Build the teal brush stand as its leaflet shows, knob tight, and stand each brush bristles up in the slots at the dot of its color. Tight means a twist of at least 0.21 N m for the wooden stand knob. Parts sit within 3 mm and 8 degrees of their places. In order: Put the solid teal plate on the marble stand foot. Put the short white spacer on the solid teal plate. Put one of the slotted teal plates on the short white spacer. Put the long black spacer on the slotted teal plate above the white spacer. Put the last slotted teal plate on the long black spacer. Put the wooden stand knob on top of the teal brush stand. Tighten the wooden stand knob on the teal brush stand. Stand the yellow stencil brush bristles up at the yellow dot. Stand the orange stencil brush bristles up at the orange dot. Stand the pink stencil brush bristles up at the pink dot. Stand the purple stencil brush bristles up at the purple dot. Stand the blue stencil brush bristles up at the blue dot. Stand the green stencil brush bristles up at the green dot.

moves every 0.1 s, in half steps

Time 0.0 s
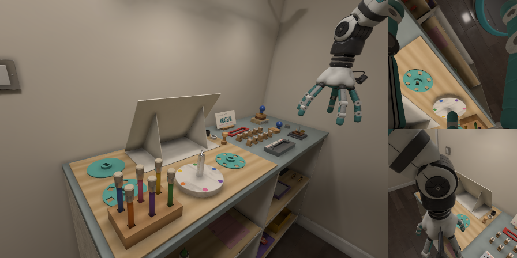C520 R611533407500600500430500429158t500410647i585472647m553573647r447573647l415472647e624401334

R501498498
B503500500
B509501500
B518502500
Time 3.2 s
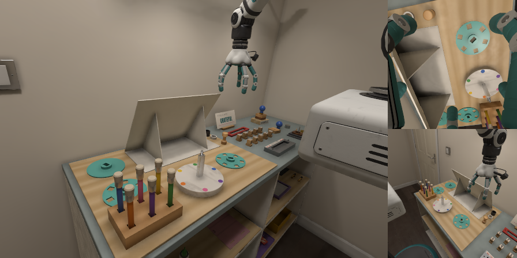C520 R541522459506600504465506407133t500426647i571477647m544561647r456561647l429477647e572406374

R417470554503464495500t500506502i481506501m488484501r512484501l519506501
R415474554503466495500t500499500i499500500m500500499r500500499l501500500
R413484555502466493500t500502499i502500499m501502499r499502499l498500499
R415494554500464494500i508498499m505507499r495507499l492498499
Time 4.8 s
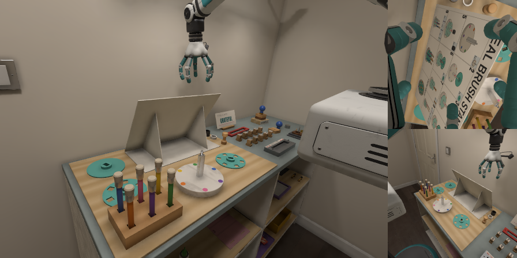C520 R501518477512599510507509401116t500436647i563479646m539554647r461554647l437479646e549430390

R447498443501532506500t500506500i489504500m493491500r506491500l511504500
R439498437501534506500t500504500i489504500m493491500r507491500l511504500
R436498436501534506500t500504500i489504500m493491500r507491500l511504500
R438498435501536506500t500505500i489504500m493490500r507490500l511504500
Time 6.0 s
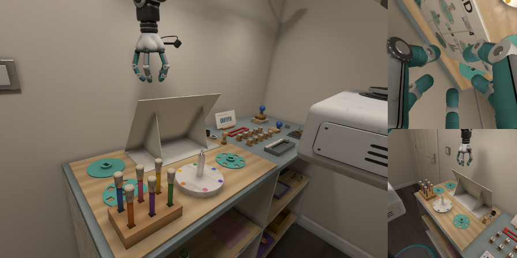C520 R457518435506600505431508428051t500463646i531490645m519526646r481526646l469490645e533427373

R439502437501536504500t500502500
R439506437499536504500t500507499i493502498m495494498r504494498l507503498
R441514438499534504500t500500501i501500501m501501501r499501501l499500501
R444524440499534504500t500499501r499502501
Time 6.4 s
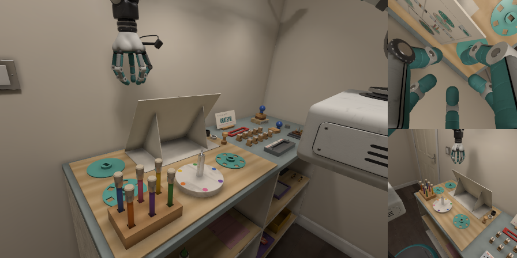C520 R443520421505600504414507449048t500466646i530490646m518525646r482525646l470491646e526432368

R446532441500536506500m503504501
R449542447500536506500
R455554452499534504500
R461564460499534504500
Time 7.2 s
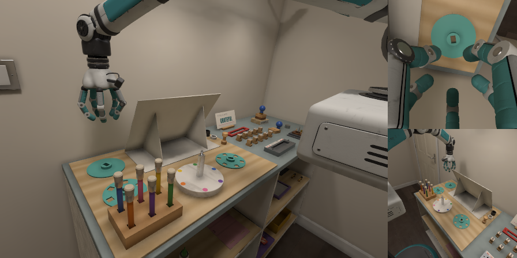C520 R425550403501600501400501502054t500465647i533489647m520528646r480528647l467490647e513451364

R496578493499532504500
R501560496499524502500
R501538498499516502500
R502518500500508502500
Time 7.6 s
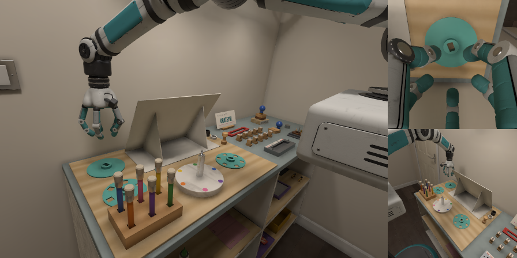C520 R425562403500600500402500519054t500465647i533489647m520528646r480528647l467490647e511458365

hold
hold
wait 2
R504496501
R506494500
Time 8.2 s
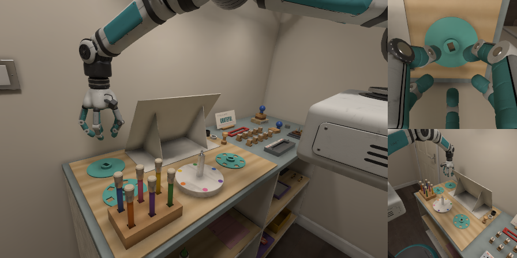C520 R425562403500600500402500519054t500465647i533489647m520528646r480528647l467490647e511459365

hold
R506496499
hold
hold
hold
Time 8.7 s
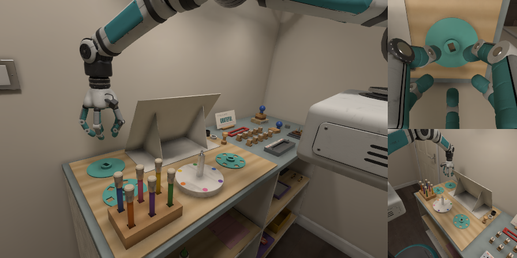C520 R425562403500600500402500519054t500465647i533489647m520528646r480528647l467490647e511458365

R504504501e498514500
R504518501e498528500
R504534499e498544500
R502546500e498552500
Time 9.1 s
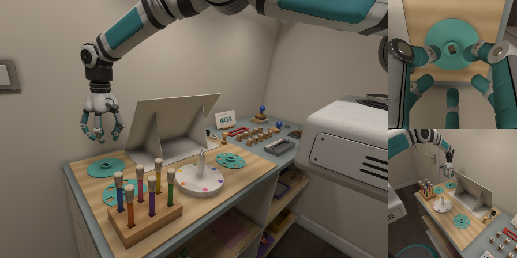C520 R425567403500600500402500519054t500465647i533489647m520528646r480528647l467490647e511462365

R502552500e496556501
R504544499e498550500
R504540499e498548500
R504540501e498548500
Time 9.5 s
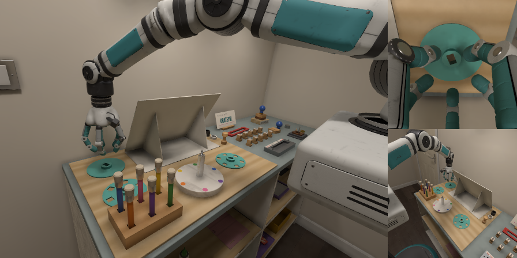C520 R425578403500600500402500519054t500465647i533489647m520528646r480528647l467490647e511473365

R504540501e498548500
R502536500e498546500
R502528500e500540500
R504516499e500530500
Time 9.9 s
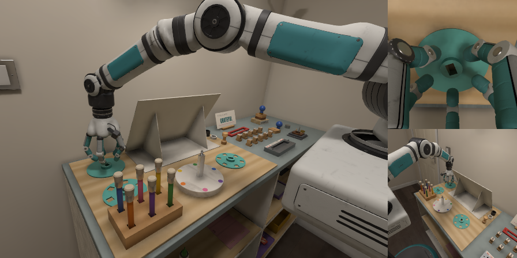C520 R425586403500600500402500519054t500465647i533489647m520528646r480528647l467490647e511482365

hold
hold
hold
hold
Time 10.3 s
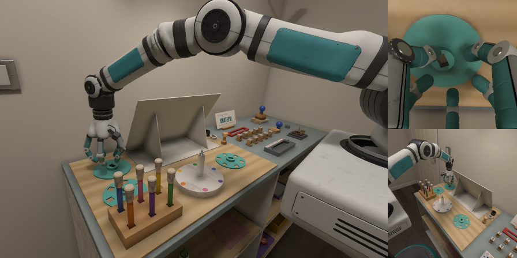C520 R425587403500600500402500519054t500465647i533489647m520528646r480528647l467490647e511483365

hold
R504508507
R503518514
R504528517
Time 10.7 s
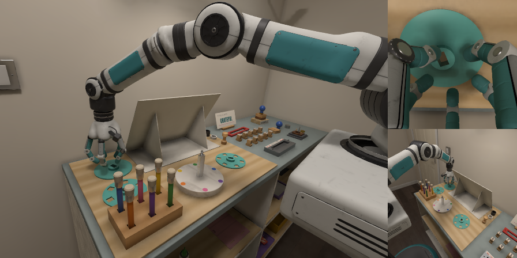C520 R425589404500600500402500519054t500465647i533489647m520528646r480528647l467490647e511485366

R504532516
R504528509
R505520503
R504510499
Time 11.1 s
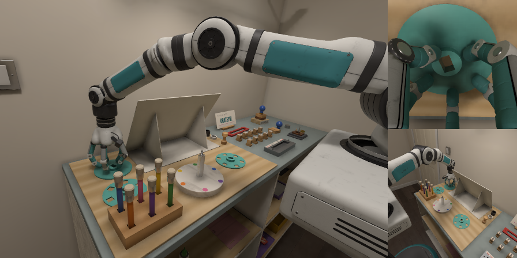C520 R426595406500600500402500519054t500465647i533489647m520528646r480528647l467490647e510490367

R502508500
hold
hold
hold
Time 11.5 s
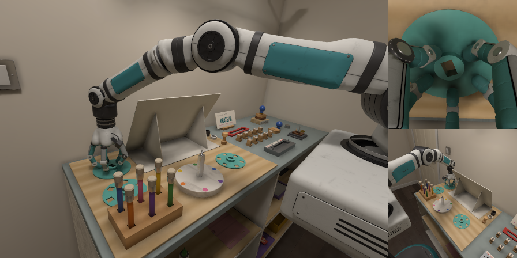C520 R426596406501600500402501519054t500465647i533489647m520528646r480528647l467490647e510492367

R504482499
R507466496l499500500
R518464489
R530476480
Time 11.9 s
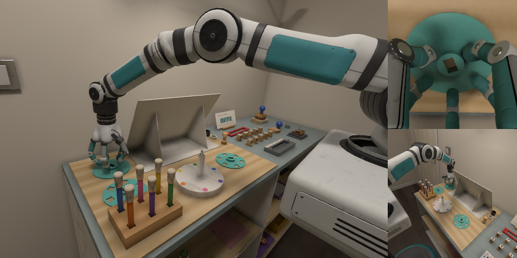C520 R427591405500600500402500519054t500465647i533489647m520528646r480528647l467489647e511485366

R534484479
R531492482
R520496489
hold
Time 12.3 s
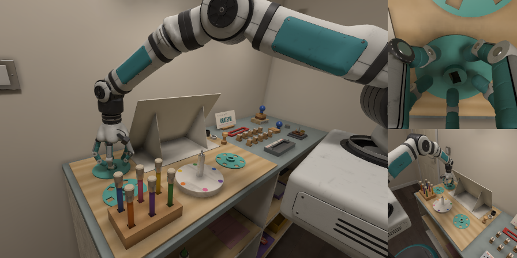C520 R433589402500600500402500519054t500465647i533489647m520528646r480528647l467489647e514476365

hold
hold
hold
R494502508
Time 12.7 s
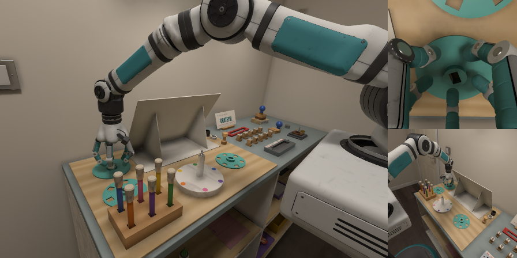C520 R433589402500600500402500519054t500465647i533489647m520528646r480528647l467489647e514476365

R485508516
R483516521
R484520518
R490522511
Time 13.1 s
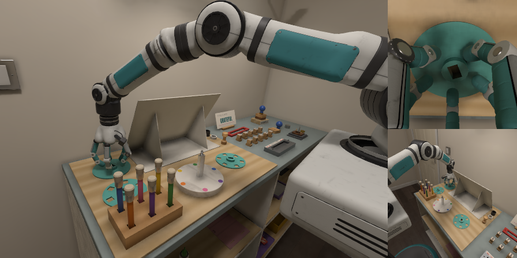C520 R429593406500600500402500519054t500465647i533489647m520528646r480528647l467489647e512485367

R497520505
R502510501
R504502499
hold
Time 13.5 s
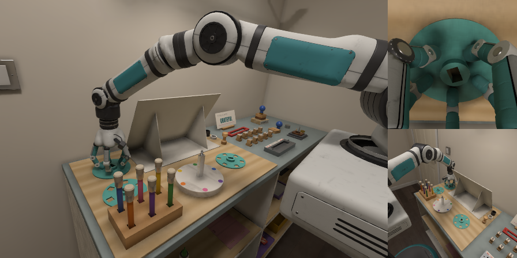C520 R428596406500600500402500519054t500465647i533489647m520528646r480528647l467489647e511488367

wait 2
Rt500503500i498501500m499499500r501498500l502501500
Rt500506500i495502500m497496500r503495500l505502500
Rt500506500
Rt500506500i495502500m497496500r503495500l505501500
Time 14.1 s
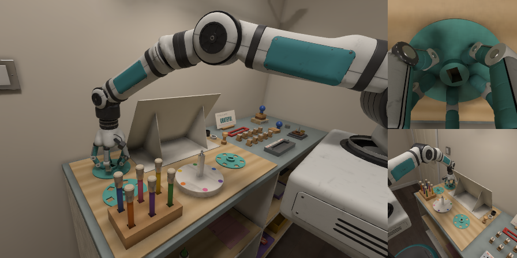C520 R428596406500600500402500519044t500470647i529491647m518525646r482524647l471491647e511488367

Rt500506500i495502500m497496500r503495500l505501500
Rt500506500i495501500m497496500r504495500l505501500
Rt500506500i495501500m497496500r504495500l505502500
Rt500506500i499500500m501500500r501499500l505502500
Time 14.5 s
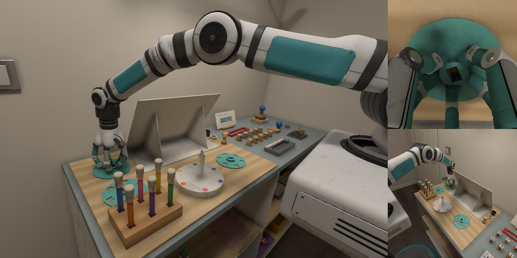C520 R428596406500600500402500519035t500477647i525492647m516522647r484520648l476492647e511487367

Rt500501499r501500499l506502499
Rm501501499l506502499
Rt500508497i490503496m494492496r507491496l507502496
Rt500518492i477507488m485480489r515480488l519506489
Rt500526485i466511477m479471479r521471477l530510478
Rt500527483i465512475m478470476r522469474l533511476
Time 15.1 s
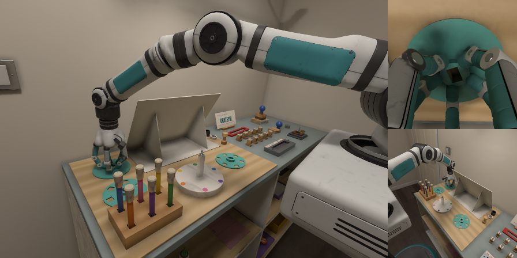C520 R428596406500600500402500519031t500480646i522492646m515522646r486520647l480493646e511488367

Rm479470476l532511476
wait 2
R504480499
R505460497500498500500
R510444483500488500500
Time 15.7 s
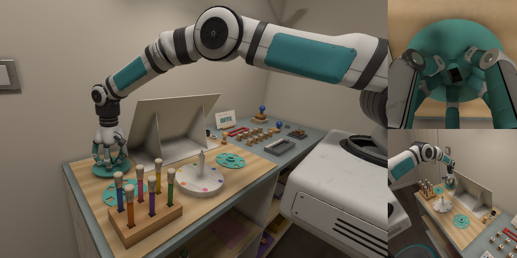C520 R428592406500600500402500518031t500480646i522492646m515522646r486520647l480493646e512484367

R519436468500476500500
R539432457500468500500
R561436456498466500500
R578444464498464500500
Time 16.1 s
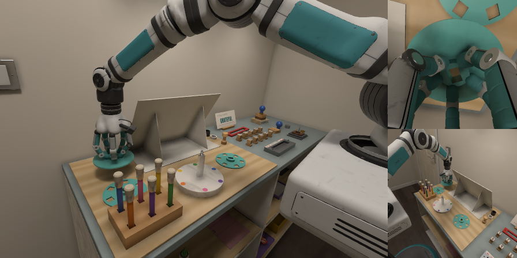C520 R436579397499600500400499496031t500480646i522492646m515522646r486520647l480493646e518465362

R588454474500462498500
R597462486500462498500i467513475m480469476l531512476
R601468493500464500500
R603472499500464500500
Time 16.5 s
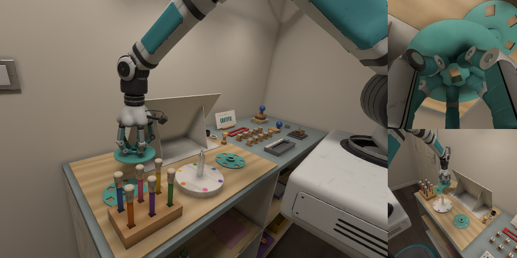C520 R457570393499600500405499468031t500480646i522493646m515522646r486520647l480494646e531446358

R601474501500462498500
R602476503500462498500
R604478503500464498500
R604476503500464498500
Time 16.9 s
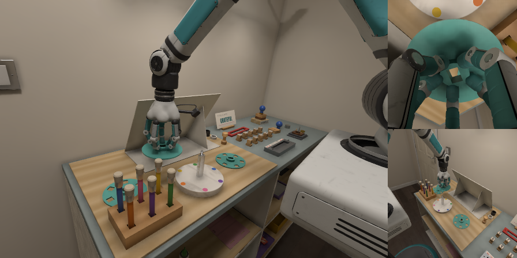C520 R479565394499600500419499442031t500480646i522493646m515522646r486520647l480494646e545434356

R602476503500462500500
R602478503500464500500i467513476r520468475l531512477
R596480503501466498500
R579490501501470498500
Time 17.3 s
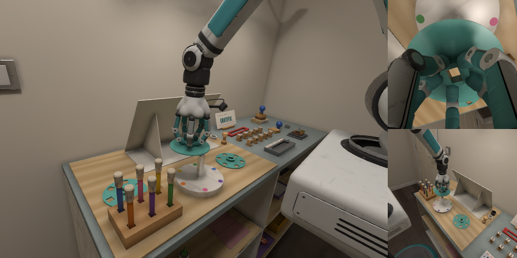C520 R501561395499600500438499422031t500480646i522493646m515522646r486520647l480494646e560426352

R556502502500478498500
R532514502500488498500
R513520501
R504514499
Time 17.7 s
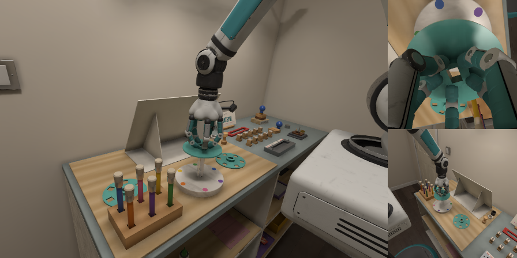C520 R509563395500600500447500415031t500480646i522493646m515522646r485519647l480494646e562425352

R502504500
hold
Ri467514476m481468476r522469475l530513477
hold
R502502500
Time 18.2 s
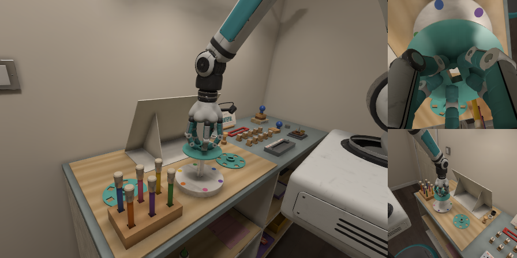C520 R509564395500600500447500415031t500480646i522493646m515522646r485520647l480494646e561425353

R504506499
R504508501
R504506501
R502506500
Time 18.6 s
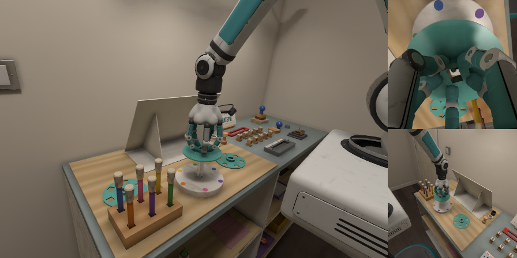C520 R509566395500600500447500415031t500480646i522493646m515522646r485520647l480494646e560426354

R502508500
R502508500
R504508499
R504508499
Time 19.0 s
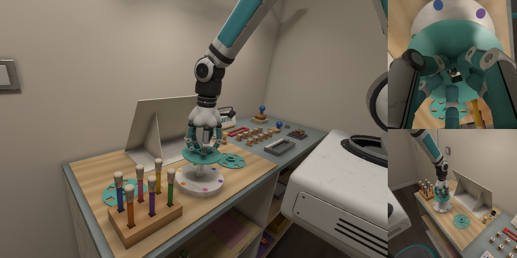C520 R509568395500600500447500415031t500480646i522493646m515522646r485520647l480494646e559427355

R504506499
R502506501
R502508501
hold
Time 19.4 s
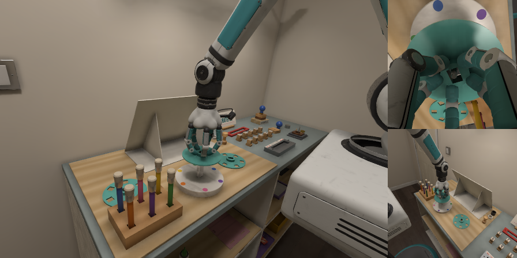C520 R509569395500600500447500415031t500480646i523493646m515522646r485520647l480494646e558427355

hold
R502504500
R502500501
R502496501
R502496501t500525484i467515475r523470474
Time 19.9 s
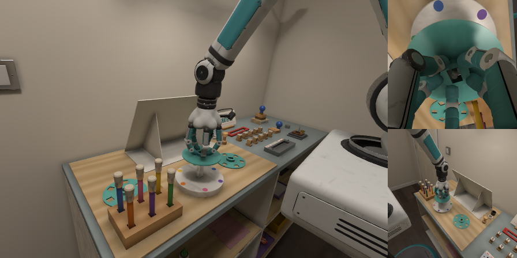C520 R509569395500600500447500415031t500480646i522493646m515522646r485520647l480494646e558427355

R502500501
hold
R504502499
R502504500
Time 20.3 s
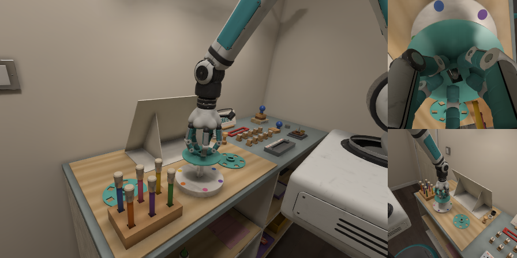C520 R509570395500600500447500415031t500480646i523493646m516522646r486520647l480494646e558427356

R502504500
hold
Rr521468474
hold
hold
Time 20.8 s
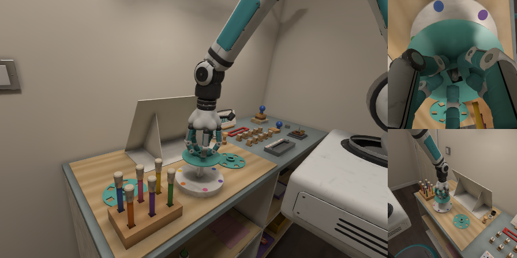C520 R509570395500600500447500415031t500480646i523493646m515522646r486520647l480494646e558428356

R502512500
R502526500
R502530500
R502530500
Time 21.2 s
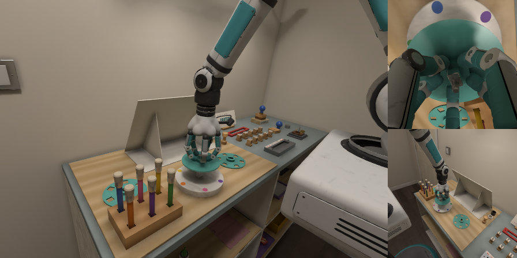C520 R509576395500600500447500415031t500480646i523493646m515522646r486520647l480494646e555430358

R502532500
R502532500
R502530500
R502530500
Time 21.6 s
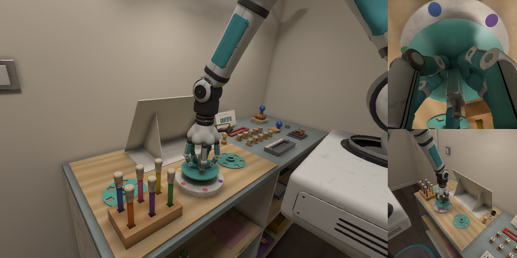C520 R509584395500600500447500415031t500480646i523493646m515522646r486520647l480494646e550433362

R502532500t501524485i467516475m480468475r520468474l530513478
R502530500
R502522500
R502514500
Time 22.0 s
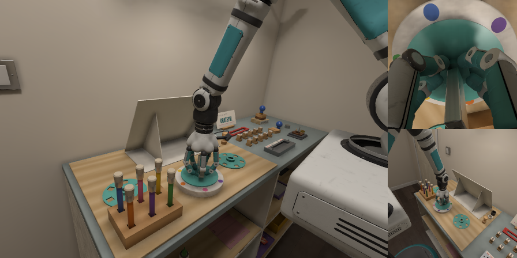C520 R509590395500600500447500415031t500480646i523493646m515522646r485520647l480494646e546437365

R502506500
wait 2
Rt500513494i482509490m489482490r512482490l516507491
Rt500499500i499500500m500499500r500499500l501500500
Ri501500500m500501500r500501500l499500500
hold
Rt500500499m500500499r500500499
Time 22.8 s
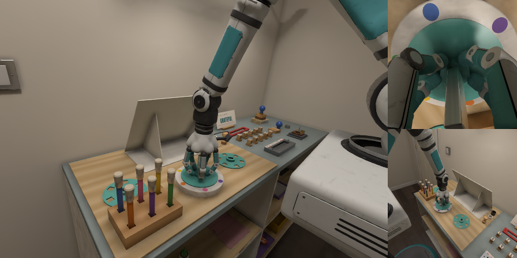C520 R509590395500600500447500415036t500478647i525492647m517524647r485521647l478493646e546437365

Ri500500499r499500499l499500499
Rt500495500i504499500m502503500r497503500l495499500
Rt500491500i506498500m504505500r496505500l492498500
Rt500490500i507498500m505506500r496506500
R504500499t500492500i506498500m503504500r496505500l496498500
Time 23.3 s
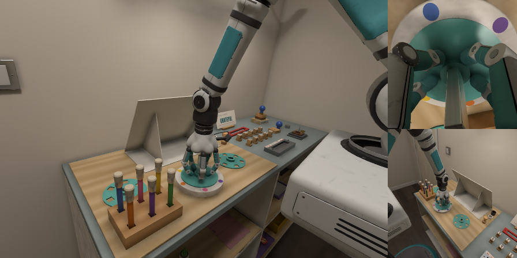C520 R509590395500600500447500415048t500470646i529491646m520528646r481525646l472492646e546437365

Rt500496500m501501500
Rt500501500i499500500m498497500r501499500
Rt500503501r502498501l500500501
Rt500503500i497501500
